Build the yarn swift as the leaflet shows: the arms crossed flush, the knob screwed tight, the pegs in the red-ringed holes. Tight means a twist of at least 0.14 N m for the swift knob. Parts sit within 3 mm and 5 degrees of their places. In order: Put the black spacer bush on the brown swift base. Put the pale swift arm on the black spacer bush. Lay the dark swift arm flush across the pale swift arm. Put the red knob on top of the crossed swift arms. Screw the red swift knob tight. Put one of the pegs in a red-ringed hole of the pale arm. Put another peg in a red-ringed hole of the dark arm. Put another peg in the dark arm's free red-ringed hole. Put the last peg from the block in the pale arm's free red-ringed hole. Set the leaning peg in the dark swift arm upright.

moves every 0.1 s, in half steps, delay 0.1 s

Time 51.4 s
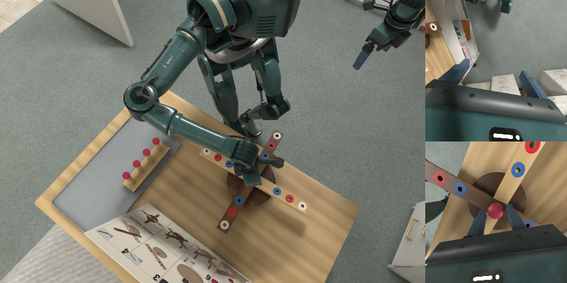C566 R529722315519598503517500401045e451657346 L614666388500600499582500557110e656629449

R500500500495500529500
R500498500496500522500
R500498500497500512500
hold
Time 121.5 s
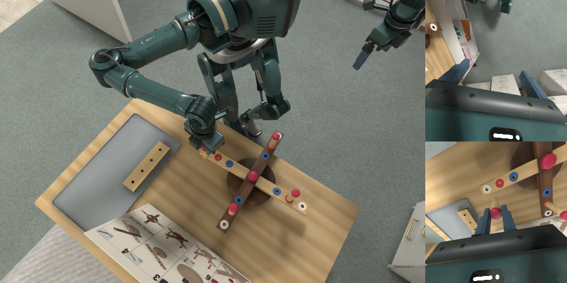C566 R491699330499600499574500432023e427651370 L614666388500600499582500557110e656630449

R533522507502498500500
R513520505
R502508502
hold
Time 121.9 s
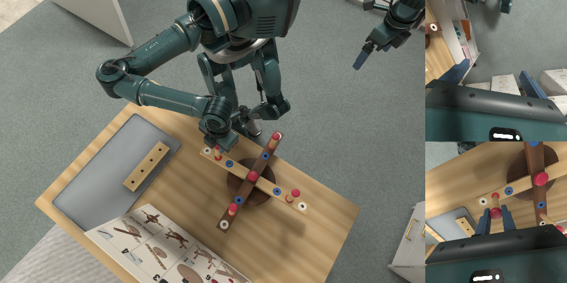C566 R501702333500600500575501433023e432653363 L614666388500600499582500557110e656630449

hold
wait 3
R502508498
R504516498
R502520500
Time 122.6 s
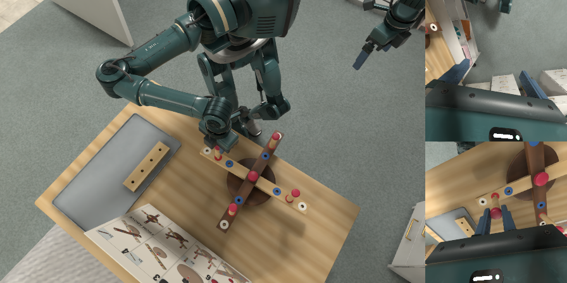C566 R501703332500600500575500433023e432653363 L614666388500600499582500557110e656630449

R500520502
R500520500
R500518500
R500510500
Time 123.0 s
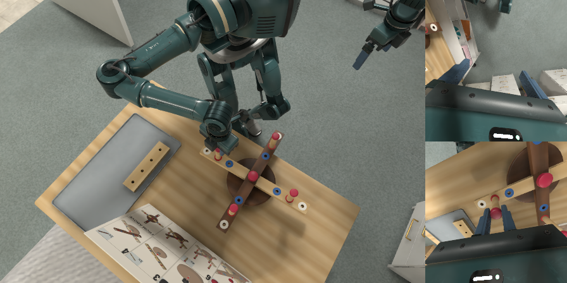C566 R501708332500600500575500433023e432653363 L614666388500600499582500557110e656630449

hold
R500500500
hold
hold
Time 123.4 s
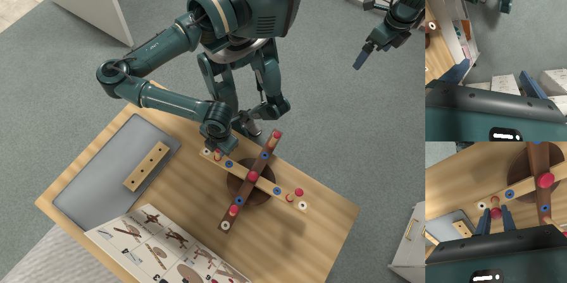C566 R501708332500600500575500433023e432653363 L614666388500600499582500557110e656630449

hold
hold
R500500500
hold
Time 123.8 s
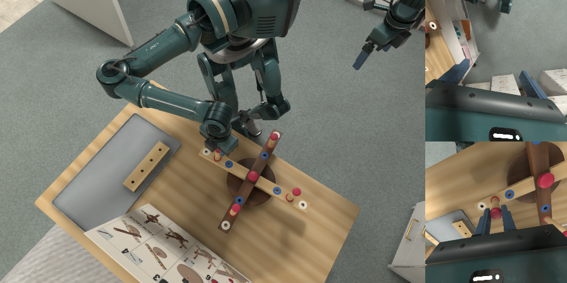C566 R501708333500600500575500433023e432653363 L614666388500600499582500557110e656630449

hold
hold
hold
hold
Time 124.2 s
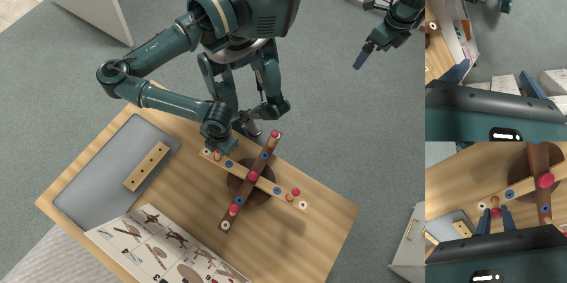C566 R501709332500600500575500433023e432653363 L614666388500600499582500557110e656630449

R500500500500500500515
R500500500500500500513
hold
hold
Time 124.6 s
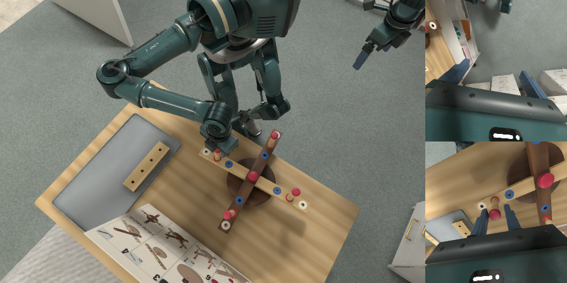C566 R501709332500600500575500433036e432653363 L614666388500600499582500557110e656630449

hold
R500482500
R500460502500500500533
R512440517
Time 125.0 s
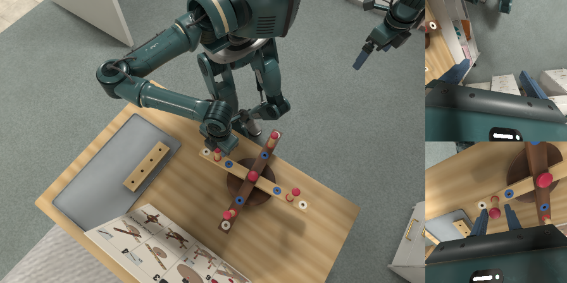C566 R501706332500600500575500433036e432653363 L614666388500600499582500557110e656630449

R528430539
R542434560
R551448571e533494465 Le500500500
R545464564e535492464
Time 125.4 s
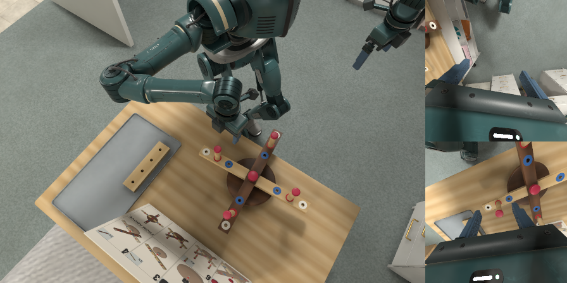C566 R508692342500600500575500433069e435653359 L614666388500600499582500557110e656630449

R533476549
R519488528
R507496511
R502500502
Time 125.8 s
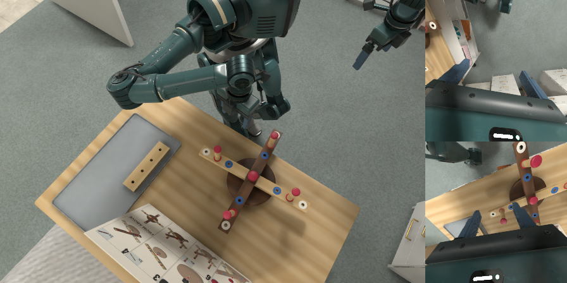C566 R514687351499600500575500433069e441652353 L614666388500600499582500557110e656630449

hold
R500500498500500500475
R498500484502500498500
R494502464504502496500
R492504439505502493500
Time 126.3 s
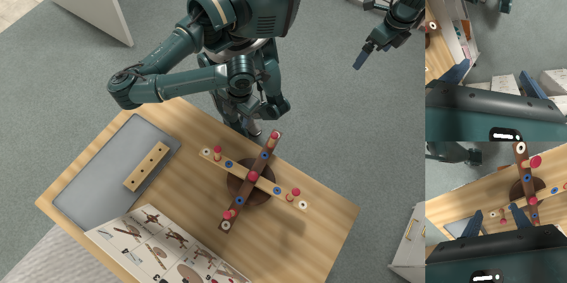C566 R514687350500600500575500433057e441652353 L614666389500600499582500557110e656630449

R488504417507502493500
R486504403509502493500
R486504399509502491500
R486504401507502491500
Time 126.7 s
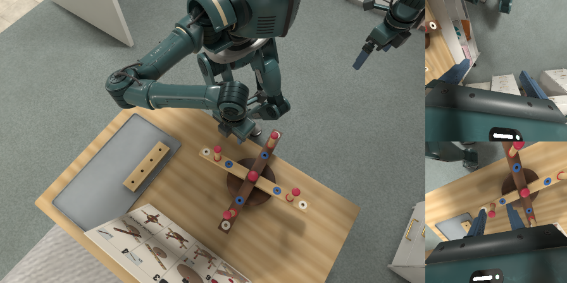C566 R512688333505600506573501432044e440653354 L614666388500600499582500557110e656630449

R486504401507502491500
R486504401507502491500
R486504399507502491500
R488504399507502491500
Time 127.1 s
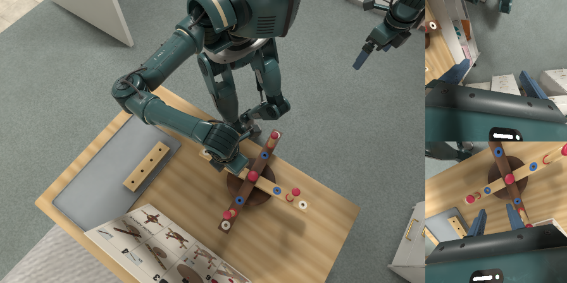C566 R509689314511599512572500431044e445654350 L614666388500600499582500557110e656630449

R488504401507502491500
R488510403507502491500
R489518409507502491500
R493526430505502493500
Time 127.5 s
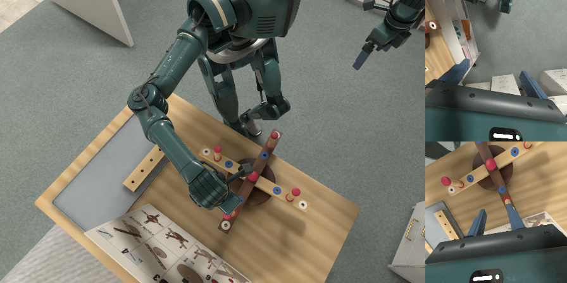C566 R505691290519596519571500430044e457655343 L614666388500600499582500557110e656630449

R498532458504502496500
R500524480502502498500
hold
R500502498
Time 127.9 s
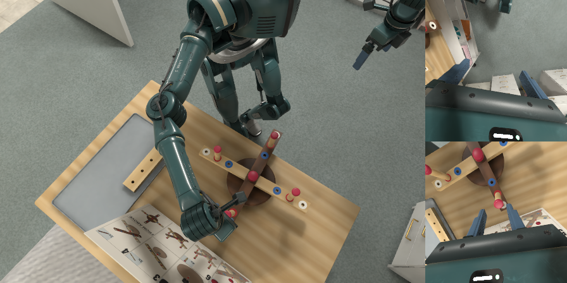C566 R504697280523595523570500429044e468656338 L614666388500600499582500557110e656630449

hold
hold
hold
hold
R508514501500498500500
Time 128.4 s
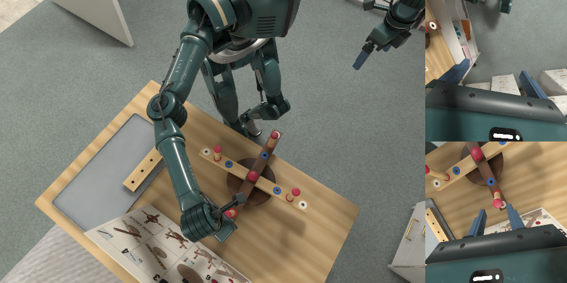C566 R504697280523595523570500428044e468656338 L614666388500600499582500557110e656630449

R514528503500496500500
R515534505500496500500
R513534507
R509532507
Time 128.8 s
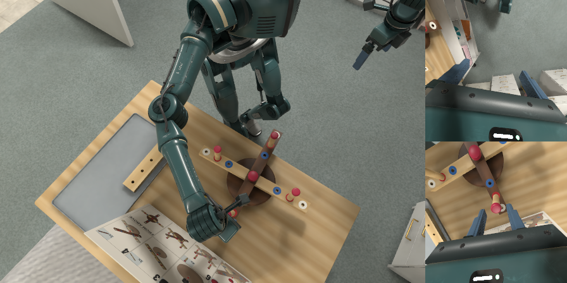C566 R507703281523595523572500430044e468658338 L614666388500600499582500557110e656630449

R507526505
R502514504
hold
R500500500
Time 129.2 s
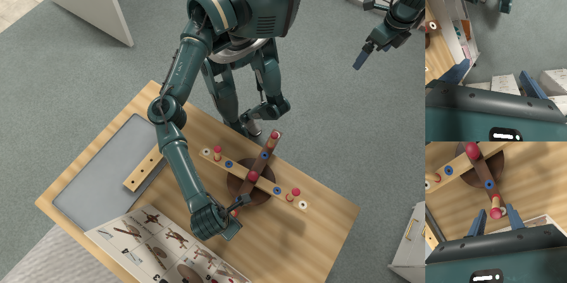C566 R508707282523595523572500430044e467660339 L614666388500600499582500557110e656630449

R500500500500500500470
hold
hold
hold
hold
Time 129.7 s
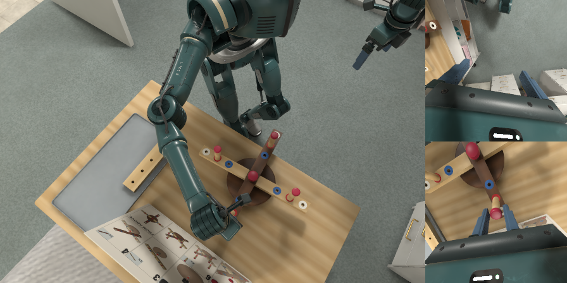C566 R508707282523595523572500430026e467660339 L614666388500600499582500557110e656630449

hold
hold
R502498502494500505500
R507498505489500511500
R509498511484500516500
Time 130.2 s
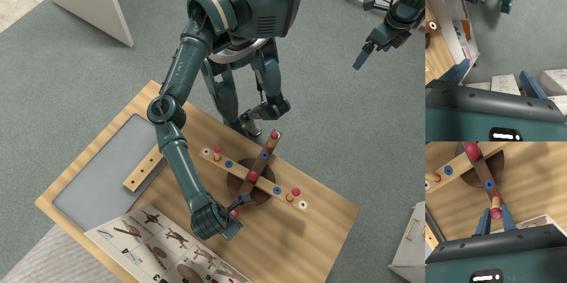C566 R508707282522595522572500430023e466660339 L614666388500600499582500557110e656630449

R509496513482500518500e475488509
R509498511482500518500
R509498511482500518500
R509500509485500514500
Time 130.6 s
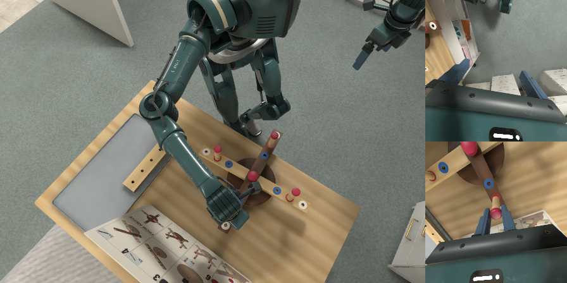C566 R510706284509599509572500430023e461658341 L614666389500600499582500557110e656630449

R507500507489500511500
R503500506495500507500
hold
R500500500
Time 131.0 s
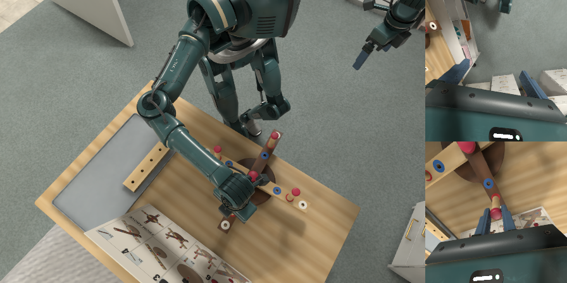C566 R511706286500600500572500430023e460658341 L614666388500600499582500557110e656630449

R500500500500500500500
hold
R500500500
R500502500
R500506500
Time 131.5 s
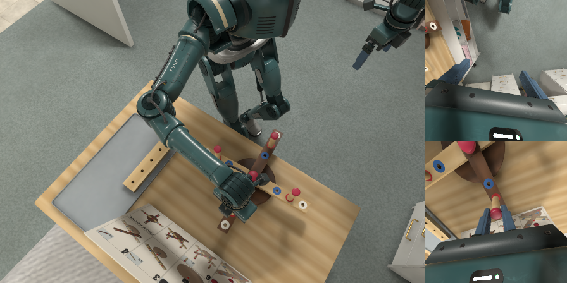C566 R511706286500600500572500430023e460658341 L614666388500600499582500557110e656630449

R502510500
R502514502
R502512502
R500506500
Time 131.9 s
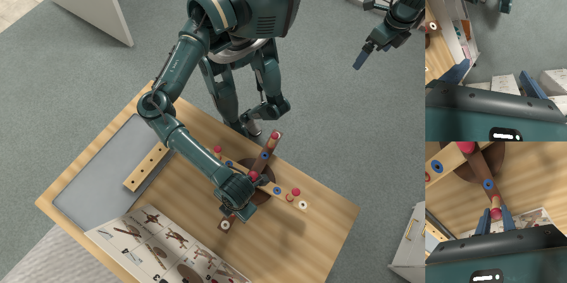C566 R512708286500600500572500430023e460659341 L614666388500600499582500557110e656630449

R500502500
hold
hold
R500500500500500500517
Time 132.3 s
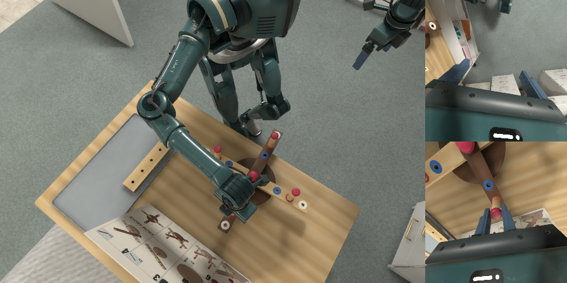C566 R512709286500600500572500430023e460659341 L614666388500600499582500557110e656630449

hold
hold
hold
R500500500500500500512
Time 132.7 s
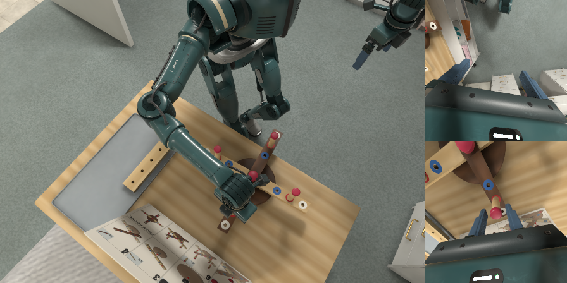C566 R512709286500600500572500430040e460659341 L614666388500600499582500557110e656630449

hold
hold
hold
R500496500
R500482500
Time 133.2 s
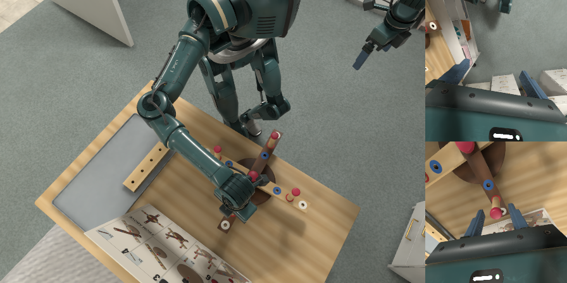C566 R512709286500600500572500430052e460659341 L614666388500600499582500557110e656630449

R500462500
R500446500
R500438502
R497436512
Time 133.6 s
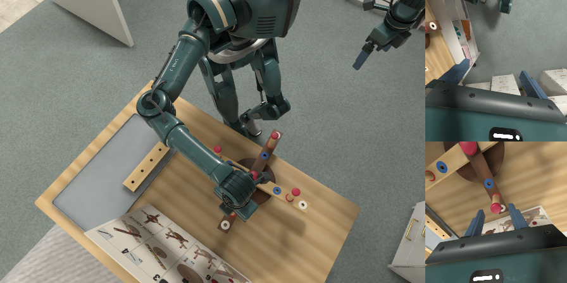C566 R512702286500600500572500430052e460657341 L614666388500600499582500557110e656630449

R494438525500500500518
R491446549
R487454572
R484462580
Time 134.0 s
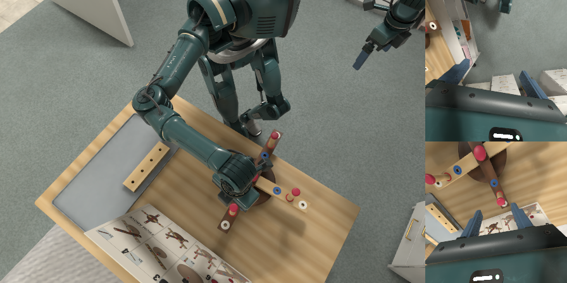C566 R511689292500600500572500430067e457653342 L614666388500600499582500557110e656630449

R484468580
R486476564
R492484543
R496492522
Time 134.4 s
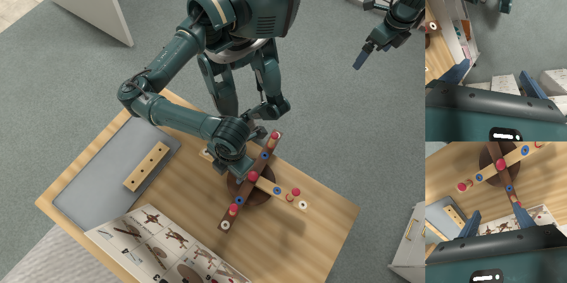C566 R507682308500600499572499430070e448652348 L614666389500600499582500557110e656630449

hold
hold
hold
hold
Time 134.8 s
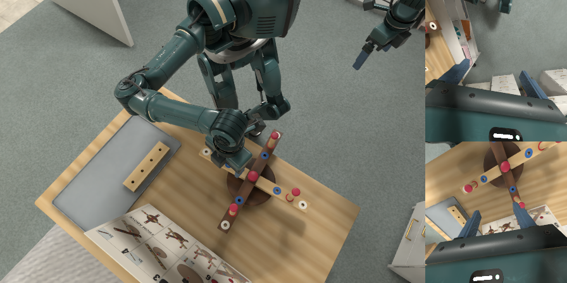C566 R507681311500600500572500430070e447652349 L614666388500600499582500557110e656630449

hold
hold
hold
hold
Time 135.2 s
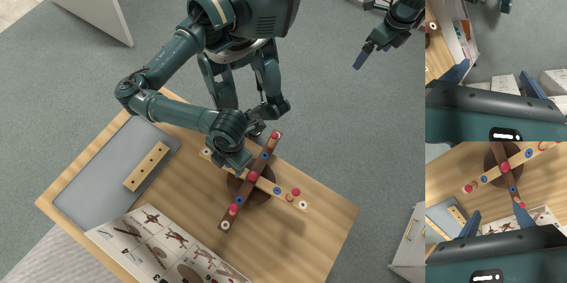C566 R507681311500600500572500430070e447652349 L614666388500600499582500557110e656630449

hold
hold
hold
hold
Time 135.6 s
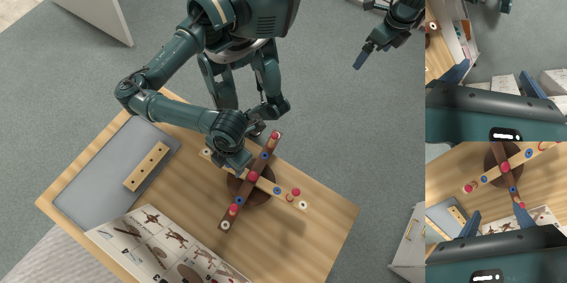C566 R507681311500600500572500430070e447652349 L614666388500600499582500557110e656630449

done
